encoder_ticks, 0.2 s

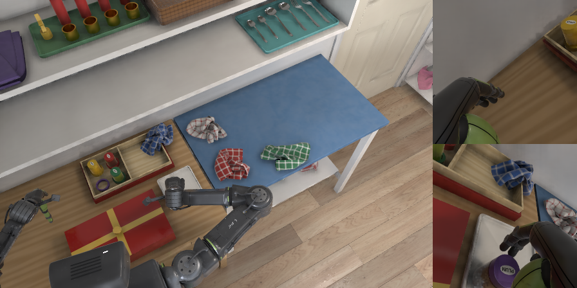R joints 91 76 -97 138 -131 79 -98, 398 -283 867, 1 1 -100, 97 -25 0, 62, tips 15 9 124, 24 85 125, 6 85 125, -10 40 66, -21 39 60. L joints 73 42 -58 106 52 -92 53, 541 178 937, 0 0 -100, -100 0 0, 96, tips 15 12 123, 21 -106 124, 4 -106 125, -13 -107 122, -28 -104 102. Torso joints 326. Base. Camera -255 -215 2206, 50 -21 -84, -44 -90 -4
3087,2910,948,3617,561,2942,933,62,15,9,124,24,85,125,6,85,125,-10,40,66,-21,39,60,2882,2522,1386,3255,2637,1005,2647,96,15,12,123,21,-106,124,4,-106,125,-13,-107,122,-28,-104,102,326,0,0,2048

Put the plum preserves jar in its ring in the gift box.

3088,2910,948,3617,561,2943,933,56,15,14,124,24,80,125,6,80,125,-10,40,65,-21,39,60,2882,2522,1386,3255,2637,1005,2647,96,15,12,123,21,-106,124,4,-106,125,-13,-107,122,-28,-104,102,326,0,0,2048
